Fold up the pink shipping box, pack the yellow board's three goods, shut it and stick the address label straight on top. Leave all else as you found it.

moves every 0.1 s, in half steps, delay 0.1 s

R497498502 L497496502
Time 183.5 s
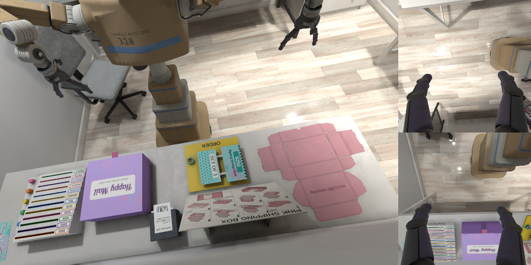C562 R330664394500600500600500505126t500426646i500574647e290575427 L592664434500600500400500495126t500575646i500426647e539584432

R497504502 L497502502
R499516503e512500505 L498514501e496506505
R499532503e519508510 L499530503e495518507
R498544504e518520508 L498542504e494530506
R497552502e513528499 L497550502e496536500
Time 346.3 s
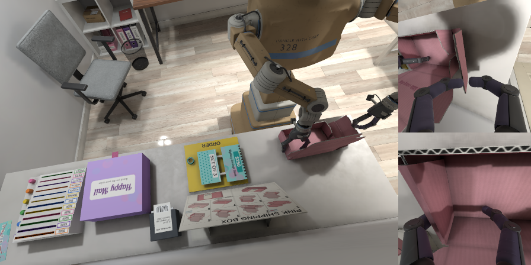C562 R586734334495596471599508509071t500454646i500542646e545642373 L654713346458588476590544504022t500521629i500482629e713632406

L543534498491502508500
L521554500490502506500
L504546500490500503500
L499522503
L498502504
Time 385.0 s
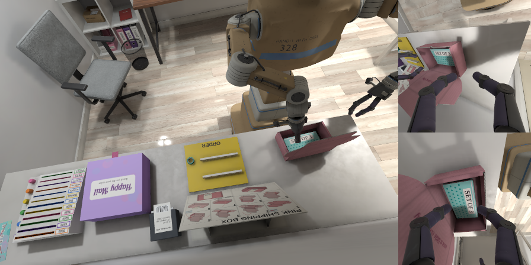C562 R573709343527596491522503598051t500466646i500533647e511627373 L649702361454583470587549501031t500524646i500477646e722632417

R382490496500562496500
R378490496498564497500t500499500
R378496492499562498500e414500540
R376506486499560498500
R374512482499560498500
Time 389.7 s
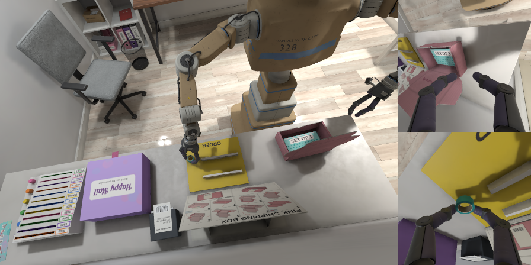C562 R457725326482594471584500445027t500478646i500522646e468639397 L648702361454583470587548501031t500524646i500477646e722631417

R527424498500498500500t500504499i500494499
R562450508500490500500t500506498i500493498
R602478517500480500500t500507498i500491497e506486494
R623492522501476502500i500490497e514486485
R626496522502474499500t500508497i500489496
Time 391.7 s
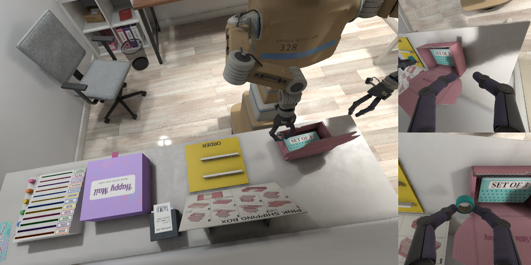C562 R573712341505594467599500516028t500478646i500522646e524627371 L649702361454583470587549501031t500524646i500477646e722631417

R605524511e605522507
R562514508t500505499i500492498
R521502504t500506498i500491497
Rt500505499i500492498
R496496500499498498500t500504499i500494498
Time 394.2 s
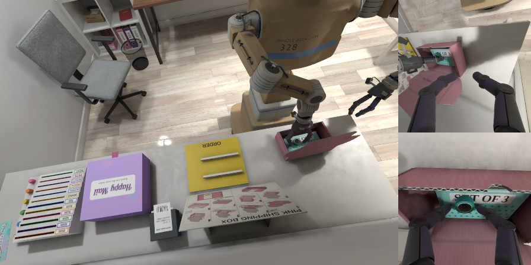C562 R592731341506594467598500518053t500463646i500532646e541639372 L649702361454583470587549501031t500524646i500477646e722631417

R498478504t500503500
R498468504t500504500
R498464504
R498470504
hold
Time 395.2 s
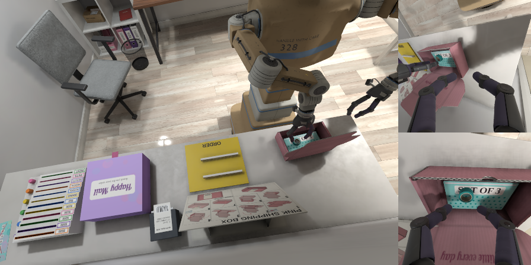C562 R589715345507594466598499519044t500470646i500530647e535628372 L645703359452583472588544481031t500524646i500477646e719631413

R437420511505464488500t500504499i500494499 L453512478472562484500
R427430493509444479500t500511497i500484495 L452512477472564484500
R423440482510428473500t500504499i500494499 L455510477472562484500
R419444475511418471500t500498501i500503501 L455512477470562485500
R422444473507418468500 L455510477470564485500e448488461
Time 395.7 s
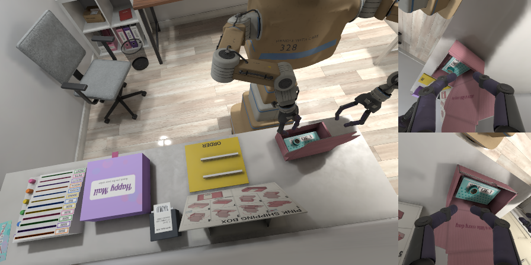C562 R571699343537591485574480564028t500476645i500521645e497624378 L633707353450584479566521428031t500524646i500477646e709632403

R440444468497428463500 L456510479472562484500
R460444458485440458500 L459512480472560484500
R485442449470452448500 L457518481474554487500
R504442442461464440500 L456526484481542490500
R513442437458470434500 L452540488489524493500
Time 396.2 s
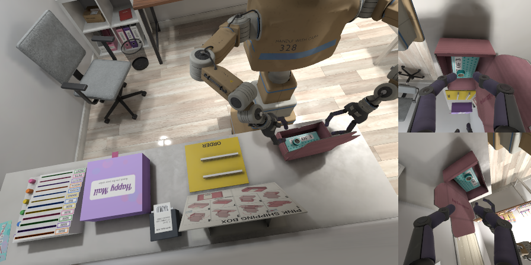C562 R564683331575566499522477595035t500473646i500525646e483630384 L621712347452586485522496403031t500524646i500477646e693630394

R517446437458472434500 L453548490
R535466452466480448500 L472532495498500501500
R551484473477488465500
R543494491487494482500 L502498503
R519496501
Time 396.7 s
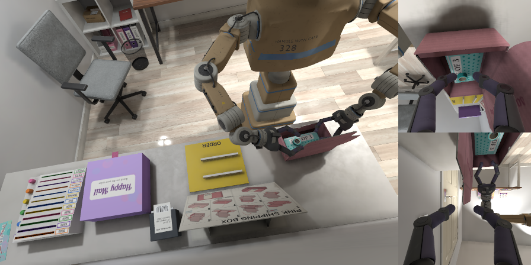C562 R572675320595532501500499600035t500473646i500525646e488642380 L615719346452586485518493402031t500524646i500477646e687635391

hold
hold
hold
hold
R505496504 L504496502
R507496505
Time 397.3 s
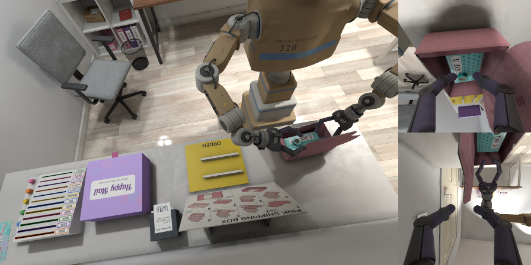C562 R572675320595531500500499600035t500473646i500525646e488642380 L614719346452586485518493402031t500524646i500477646e687635391

L504496502
hold
hold
R522504506t500502500i500498500 L495514503
R544512509497500499500t500505500i500496500 L488532503
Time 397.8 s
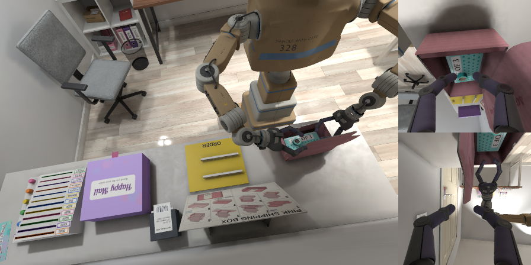C562 R573675320595531500500499600035t500473646i500525646e489643379 L615719346452586485518493402031t500524646i500477646e687636390

R556516509i500496500 L485542502
R556514509497500499500t500505500i500496500 L487538501
R544512509497500499500t500505500i500496500 L489530502
R531506510t500505500i500496500 L495524503
R516502507497500499500t500505500i500496500 L498518501
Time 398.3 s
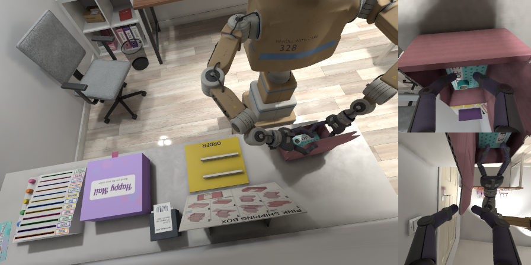C562 R586680321595531500500501600022t500481646i500520646e494646377 L611729345452586485518493402031t500524646i500477646e682643389

R506498506t500505500i500496500 L499514503
R501498506497500499500t500505500i500496500
R500498507493500500500t500505500i500496500 Li500498502
R499500514472498495500t500505500i500496500e482502508 Li500497502
R497500523448496490500t500505500i500496500 Li500497503
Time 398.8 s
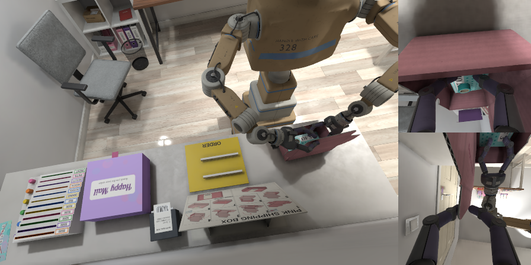C562 R587680323595530498500507600008t500489646i500514646e492647378 L611731346451586486518494402029t500524646i500479645e682644389

R495500531436496488500t500505500i500496500 Li500496503
R494504533434494489500t500500499i500496500
R494508533432492490500t500499500i500496500
R496510533431492491500t500509496i500490496 Li500495503
R496514533430492494500t500519492i500481490
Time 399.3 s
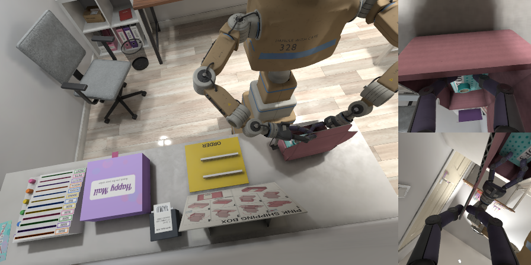C562 R585681330598518490497561579002t500490647i500509647e483651384 L611731345451586486518494402029t500524646i500478645e682644389

R495520531431492496500t500525486i500473483 Li500494503
R495528528432494498500t500524487 Li500494503
R495532524434496497500t500523487
R496536516438498496500i500475485 Li500493503
R497536511439500494500
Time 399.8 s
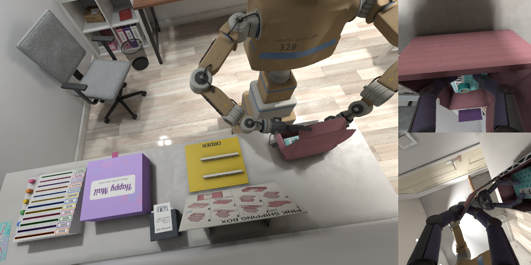C562 R584685337599506488498596528000t500492646i500507645e481657387 L611731345451586486518494402029t500524646i500478646e682644389

R499536505438500492500 Li500492504
R499534503437500490500
R500534500437500490500 Li500492504
R499532498437502490500 Li500492503
R500528493440502488500 Li500491503
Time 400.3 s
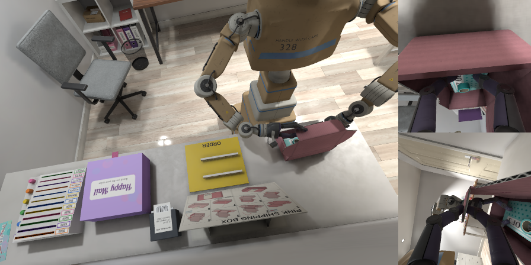C562 R584693338599490489506595471000t500493646i500506645e487669387 L611730345451586486518494402030t500524646i500478647e682643389

R501526490443500489500
R502524487444500491500
R501522490449502492500 Li500491503
R500514496469502495500
R500506500495500499500 Li500490503
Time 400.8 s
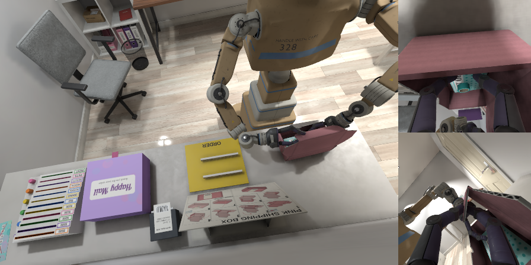C562 R585698336597478496513569429000t500493646i500506645e500681387 L611730345451586486518494402030t500524646i500477647e682643389

R499490503533500506500
R499480505565500513500 L500510504i500490502
R498474508576500516500
R498472508576500516500e448430493
R498472504576498516500 Li500490503
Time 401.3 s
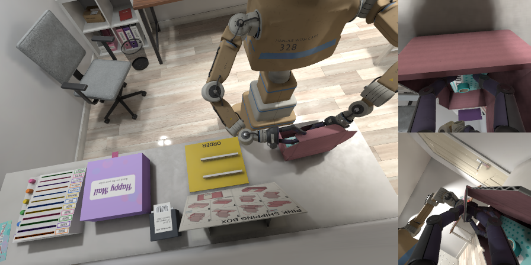C562 R584694336599488489507592463000t500494645i500507645e488668386 L611731345451586486518494402031t500524646i500477646e682644389

R498472501571498515500
R500482500543500510500
R500492500516500504500
Li500489503
hold
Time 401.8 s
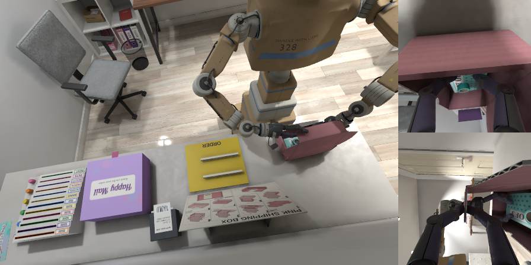C562 R584691336599500487500600502000t500494645i500507645e483660386 L611731345451586485518494402031t500524646i500477646e682644389

Rt500516491i500481490
Rt500506497i500493497
Rt500499500i500501500 Li500489504
Rt500497500i500503500
Rt500496500i500505500
Rt500483499i500517500
Rt500481499i500514501
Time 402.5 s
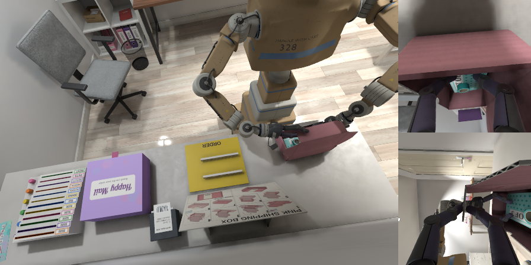C562 R584691336599500487500600502013t500485646i500514646e483660386 L611730345451586485518494402031t500524646i500477647e682643389

Rt500483499
Rt500496500i500504501
Rt500503501
Li500488503
Rt500504500
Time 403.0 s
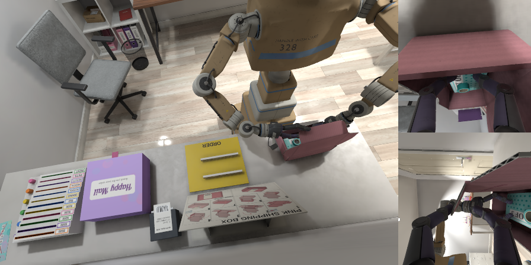C562 R584691336599500487500600502035t500473646i500524647e483660386 L611730345451586485518494402031t500524646i500477647e682643389

Rt500503500
Rt500503500
R493498504
R458498508
R421496511t500502499 L503504505
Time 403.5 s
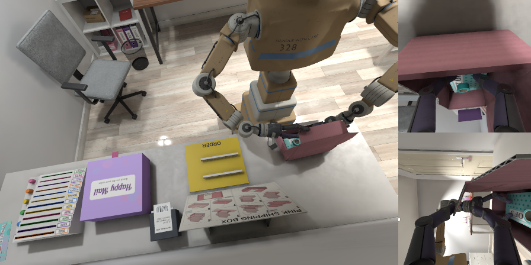C562 R581691337599501487500600502033t500475647i500524647e481660388 L611730345451586485518494402031t500524646i500476647e682643389

R406492510508502502500 L512478509
R414490503522504506500t500501499 L525446511
R436480488546510515500t500499500e476484518 L538424510498500501500i500499500e543446515
R453472474566516522500t500498500e473440513 L552422514498500504500i500508498e553446520
R458470467576520528500 L576428516497500511500i500510497
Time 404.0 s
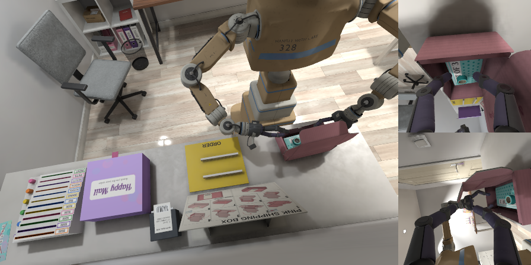C562 R561688335597514482492594532032t500476646i500524647e469651397 L618718347451586484519493402038t500524646i500469649e691634392

R461470465578520527500 L598438522497502518500i500507498
R467476466578518527500 L608440523497504523500
R474482467577520530500 L606440520497502523500
R494496469572520533500 L581440497498498520500
R514510471569520536500 L557436467498494517500
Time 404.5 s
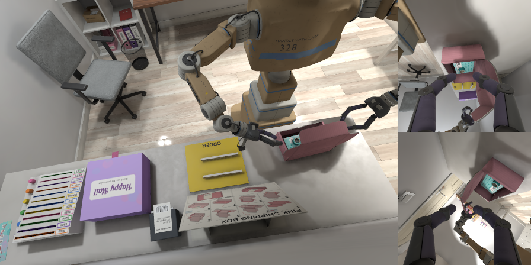C562 R553685325586549487485548586033t500475646i500524647e474636391 L643702350437575481520493402032t500524646i500476647e716631409

R526522473567518540500 L531432438501492513500
R527524475563518538500 L513434426502490511500
R520514486539512524500 L502458451500492504500
R509502499513504511500 L500482484
hold
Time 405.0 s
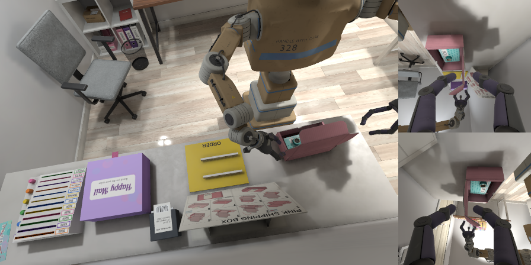C562 R557689320571570503491505599033t500475646i500524647e495628378 L647690337433571478526495404032t500524646i500476647e713628407

hold
R501500502500500500500
hold
L498500501
L497500502
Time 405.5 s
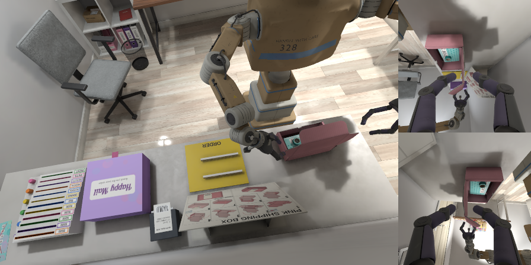C562 R557690320571570503490505599033t500475646i500524647e495628377 L647690337433571478527495404032t500524646i500476647e713628407

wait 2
L499498503
hold
R509506504t500504500i500495500 L491506501500498500500t500495500i500505500
R524522505500498500500 L476522495
R535534505t500504501i500495500 L464534493500496500500t500495500i500505500
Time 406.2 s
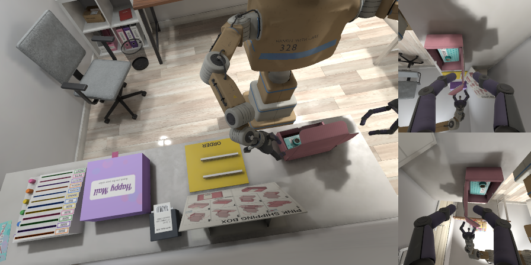C562 R558691320571570503490505599029t500477646i500522647e496629377 L645691336433571477527495404027t500521646i500478647e712629406

R541538504499496498500t500504501i500495500 L461538492t500495500i500505500
R537532504t500505500i500495500 L467532494498494501500t500495500i500505500e480514481
R528524505t500506500i500495500 L472526495t500495500i500505500e481514483
R516514504498502501500t500506500i500495500 L483514498500496500500t500495500i500505500
R507506505t500505500i500495500 L492506502500496500500t500495500i500505500
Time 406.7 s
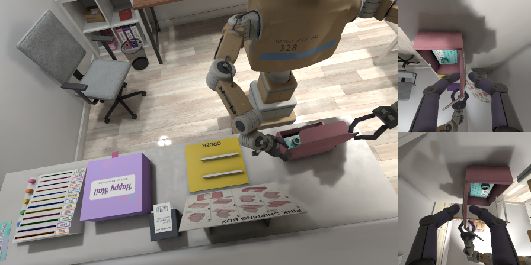C562 R567699320572570505488505599014t500484646i500515647e501635374 L636700334434570475531495405012t500514646i500485647e708633402

R502500503500504500500t500506500i500495500 L499498503t500495500i500505500
R500496504500504500500t500506500i500494500 L499496503500496500500t500495500i500506500
R500498512501522502500t500506500i500494500 L497498506499480498500t500495500i500506500
R500500521502550503500t500505500i500494500e425510529 L493500516502454496500t500499500i500501500
R502500531503572505500t500508496i500489495e415512537 L487500526505436497500t500492496i500512494
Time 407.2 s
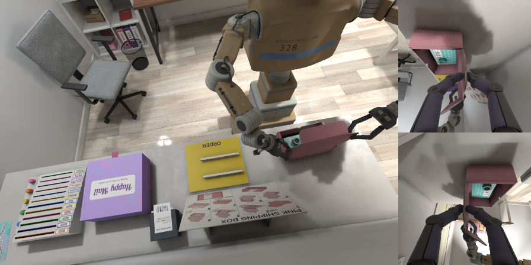C562 R568700321571571497500505600000t500492647i500508647e492636378 L636701334438571467541494409000t500508647i500491648e710634404

R503498533503578505500t500515491i500478487 L483498526505430497500t500484491i500523486
R508498530503572505500t500522486i500470480 L482498522505434497500t500478487i500530481
R512498525505566504500t500522487i500472482 L480500518505436497500i500528483
R516496523506562503500i500473483 L478498515507440500500
R519496521510556501500t500521488 L476496514508442502500t500480488e413470453
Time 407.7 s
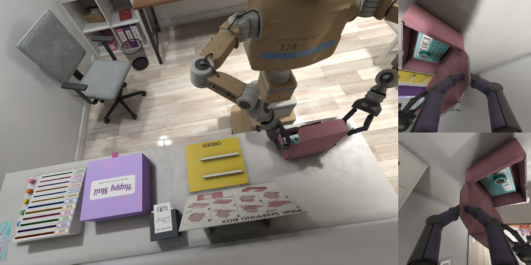C562 R569701327552575458560503580000t500492646i500506646e485637382 L633701339468575442585497448000t500507646i500493646e703630399

R523496519511552498500e560478468 L474496510510446506500
R523496517513548495500 L474496508512450509500
R523496517514548492500 L476498507510452513500
R525498516511550491500 L473500506505450513500e417490476
R527498515507550489500 L473500506503448512500e409478483
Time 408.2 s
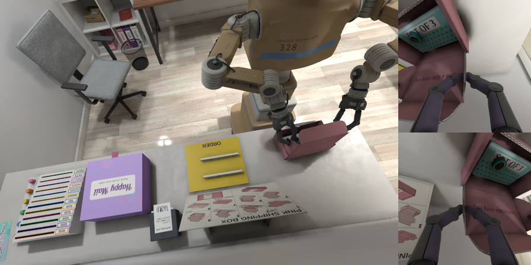C562 R572701331532578446590493543000t500493646i500506646e500632375 L628701341490578439599507493000t500506645i500493646e681625390

R527500515505552488500 L472500504501448513500e402472489
R520502514500534488500e556488489 L479502507494466510500e429478497
R509506516492500493500 L489506513489498504500e477494500
R499510519484476496500 L496510521483524498500
R494514522479466496500 L497514523479534496500
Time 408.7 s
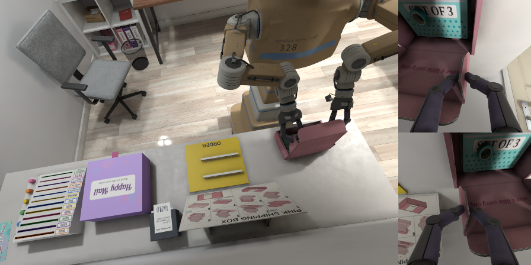C562 R576701334526574438596484521000t500493645i500507646e506632373 L624702342499574433598515516000t500506645i500493646e670621390

R495518524476462495500 L498518524476536495500
R496520525473462497500 L496522525475536493500e551548501
R497524527469466495500 L496526525471532494500e546558499
R499528526468472493500 L496532525469526495500e529548497
R498530524467478491500t500518490i500471481 L493536527467520494500t500483491i500530482e483520494
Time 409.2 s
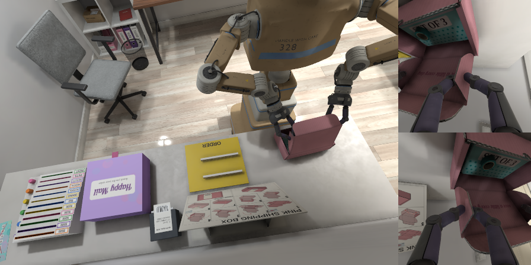C562 R574706339547557433585489551000t500494644i500508647e483651384 L623706348480557420598511483000t500505644i500492646e679631389

R498532520464482493500 L499538526467514491500
R496530516462486494500 L500534521467510491500
R496528516461488497500 L499528514468510488500
R497524515463490500500 L498528513471510486500e446566494
R501520513467492503500 L502526511476508486500e478574499
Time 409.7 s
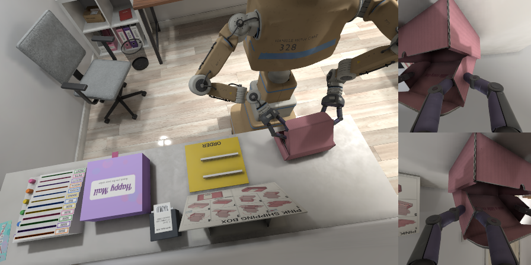C562 R572714344558533425578504562000t500494644i500508647e479673397 L623713353474531409596495471000t500505644i500492647e663638387

R502516511474492503500t500517491i500470480 L501522509481506488500t500484492i500531480e489562502
R504506507485494502500 Le491532501
L498506501498502497500
hold
hold
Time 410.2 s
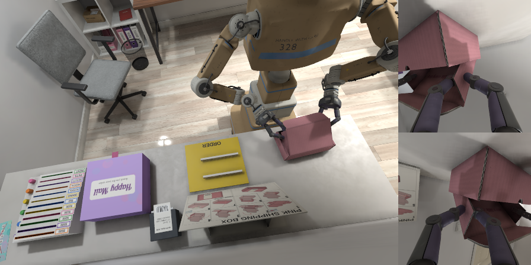C562 R571716345559525423577512563000t500494644i500508647e480677399 L623716354472524407594488469000t500505644i500492647e662646387

Lt500485493i500529482
Lt500493497i500514493
Lt500501500i500499500
Lt500503500i500498500
Lt500504500i500496500
Rt500517492i500469480 Lt500513500i500487499
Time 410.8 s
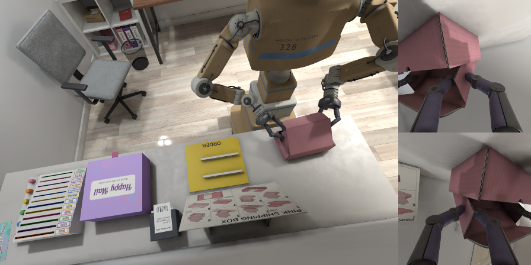C562 R571716344559524423577512563000t500494644i500508647e480677399 L623716354472525407594487469004t500510644i500489647e661646387

Lt500528501i500476500
Lt500536500i500474500
Lt500519501i500482500
Lt500505500
L502498503t500497501
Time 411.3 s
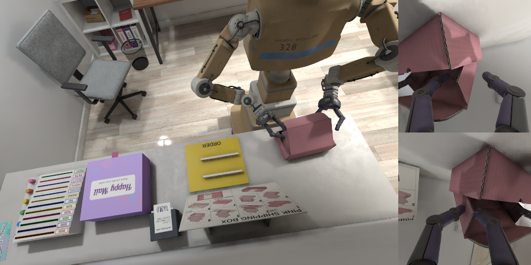C562 R572716345559524423577512563000t500494645i500508647e480677399 L623716354472525407594487469064t500542646i500462647e661646387

L507494517e519510501
L515490535e542524501
L521488545t500499500e554532506
L522486547498500501500e554534510
L522486547e551536512
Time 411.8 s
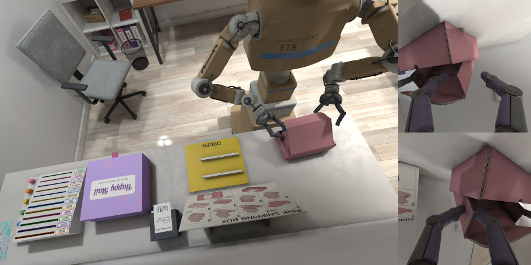C562 R572716345559524423577512563000t500494645i500508647e480677399 L627714362473525407594487469062t500540646i500461647e672652388

L522486547e554540518
Rt500516492i500469479 L537486532503508473500e573516523
L557482511510518437500e595478524
L549476497515526425500
L519470494516528435500
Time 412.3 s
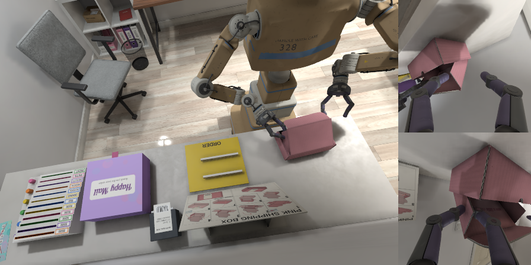C562 R572716345559524423577512563000t500494645i500508647e480677399 L637711367474540412580458457062t500540646i500461647e692651393

L495468491519528448500
L483466491519530457500e504380502
L483466491520530466500e508398509
L485464490522530469500e530436529
Ri500468478 L491466492524530477500
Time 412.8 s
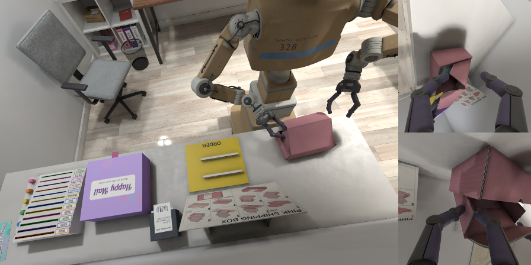C562 R572716345560524423576512563000t500494645i500508647e480677399 L635704364473564428546443432062t500540646i500461647e698629396

L491462492525530483500
L489464493527528494500
L483462491528526500500
L475466489531524510500
L464474489536520519500
